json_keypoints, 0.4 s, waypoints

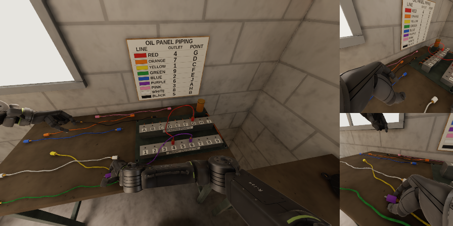R 352 260 15, -17 60 -78, 96 28 0, 11, tips 13 22 105, 13 56 105, 5 36 62, -8 34 56, -18 33 50. L 486 428 177, -15 -60 -79, -98 16 7, 17, tips 13 -19 104, 13 -60 106, 5 -37 63, -8 -33 56, -18 -33 50. Base. Head 0 42. Camera 137 3 571, 74 0 -67, 0 -100 0
{"right": {"points": [372.6, 188.2, 109.0, 337.1, 255.9, 15.2, 366.8, 264.5, 15.3], "thumb": [12.5, 22.5, 104.6], "index": [13.1, 55.7, 105.4], "middle": [4.9, 36.2, 62.4], "ring": [-8.3, 33.5, 55.9], "little": [-18.0, 32.7, 50.4]}, "left": {"points": [503.9, 500.0, 271.2, 467.5, 431.2, 178.0, 503.7, 425.4, 175.4], "thumb": [12.8, -19.1, 104.3], "index": [12.5, -60.3, 105.7], "middle": [5.4, -36.6, 62.9], "ring": [-8.2, -33.4, 55.8], "little": [-18.0, -32.8, 50.1]}, "base": [0.0, 0.0, 0.000], "head": [0.001, 0.733]}

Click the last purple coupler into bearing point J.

{"right": {"points": [370.7, 187.6, 101.7, 335.1, 255.3, 7.9, 365.0, 263.9, 8.0], "thumb": [12.6, 22.1, 104.8], "index": [13.0, 56.4, 105.6], "middle": [4.7, 36.3, 62.5], "ring": [-8.4, 33.6, 56.1], "little": [-17.9, 32.7, 50.6]}, "left": {"points": [503.9, 500.0, 271.1, 467.3, 431.3, 178.0, 503.9, 425.4, 175.3], "thumb": [12.6, -18.9, 104.0], "index": [12.4, -60.4, 105.8], "middle": [5.3, -36.6, 62.8], "ring": [-8.2, -33.4, 55.6], "little": [-17.8, -32.8, 50.1]}, "base": [0.1, 0.2, 0.000]}
